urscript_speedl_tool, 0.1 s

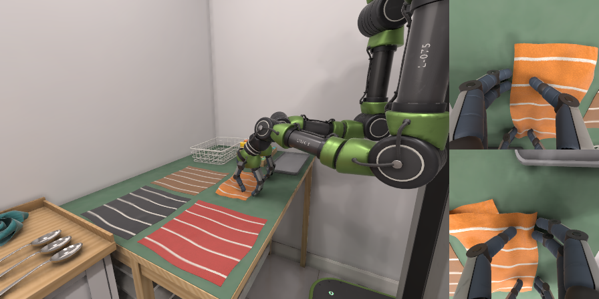R 142 329 839, -1 100 1, 91 2 -41, 28, tips 0 -21 146, 12 28 147, -12 20 147. L 72 329 701, -4 100 1, -86 -4 51, 28, tips 0 17 145, 12 -28 146, -12 -28 146. Base. Camera 1127, -1 25 97, 100 4 0

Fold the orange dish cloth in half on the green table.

speedl(in_tool([0.000, 0.000, 0.000, 0.00, 0.00, 0.00]), a=5) # right
rq_move(236) # right
set_thumb([0.000, 0.009, 0.001]) # right
set_index([0.000, 0.000, 0.000]) # right
set_middle([0.000, -0.017, 0.006]) # right
speedl(in_tool([0.000, 0.000, 0.000, 0.00, 0.00, 0.00]), a=5) # left
rq_move(207) # left
set_thumb([0.000, -0.015, 0.000]) # left
set_index([0.000, 0.000, 0.000]) # left
set_middle([0.000, 0.000, 0.000]) # left
set_base([0.000, 0.000, 0.00])
